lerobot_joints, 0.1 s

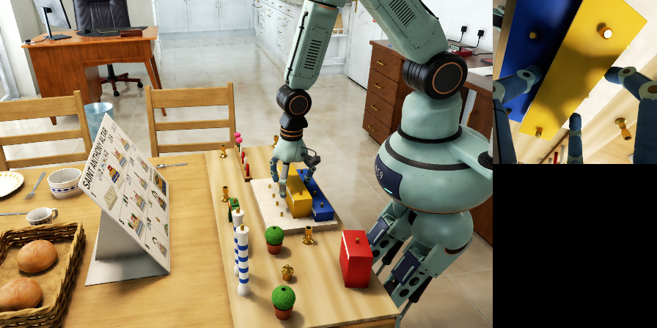R joints 0 29 129 -4 14 5, 359 -5 83, 2 -2 -100, 100 -1 2, 82, tips 0 -51 146, 41 25 147, -42 25 147. Torso joints 284. Base. Camera 636 922 663, -15 -87 -47, -98 18 -2
{"j1.pos": 0.1, "j2.pos": 29.1, "j3.pos": 128.8, "j4.pos": -4.3, "j5.pos": 13.7, "j6.pos": 4.8, "grip.pos": 58, "thumb_x.pos": 0.0, "thumb_y.pos": -51.1, "thumb_z.pos": 146.3, "index_x.pos": 41.3, "index_y.pos": 24.6, "index_z.pos": 146.8, "middle_x.pos": -41.6, "middle_y.pos": 24.8, "middle_z.pos": 146.7, "t1.pos": 284.1, "forward.pos": 0.0, "left.pos": 0.0, "turn_left.pos": 0.0}

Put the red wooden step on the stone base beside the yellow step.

{"j1.pos": 0.0, "j2.pos": 29.1, "j3.pos": 128.8, "j4.pos": -4.3, "j5.pos": 13.7, "j6.pos": 4.8, "grip.pos": 58, "thumb_x.pos": 0.0, "thumb_y.pos": -48.9, "thumb_z.pos": 146.8, "index_x.pos": 41.9, "index_y.pos": 24.7, "index_z.pos": 146.9, "middle_x.pos": -42.3, "middle_y.pos": 25.2, "middle_z.pos": 146.5, "t1.pos": 284.2, "forward.pos": 0.0, "left.pos": 0.0, "turn_left.pos": 0.0}
